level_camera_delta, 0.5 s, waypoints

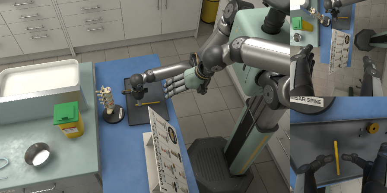R -90 1225 914, -1 99 16, -14 -16 98, 16, tips 0 -20 129, 23 102 130, 0 14 130, -23 102 130. L 121 733 586, -28 93 23, 96 25 13, 126, tips 0 76 145, 23 -74 147, 0 -74 147, -23 -74 147. Base. Camera 1274, -3 79 61, 100 4 0

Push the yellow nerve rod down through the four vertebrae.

R499540500500500500499t500502500i500498502m500502501r500501498 L500500500500500500500 B500500500
